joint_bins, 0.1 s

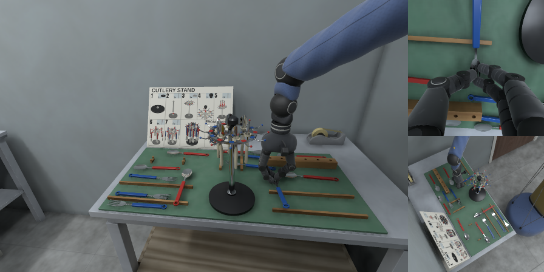R joints 73 53 -108 88 -58 -10 34, 711 -456 34, 0 -1 -100, 0 100 -1, 0, tips 0 -10 175, 15 13 178, -15 4 176. Torso joints 896. Base. Camera 76 -320 504, 88 16 -44, 15 -99 -5

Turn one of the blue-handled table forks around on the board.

128 128 128 129 127 128 128 1 128 128 128 128 128 128 128 128 128 128 128 128 128
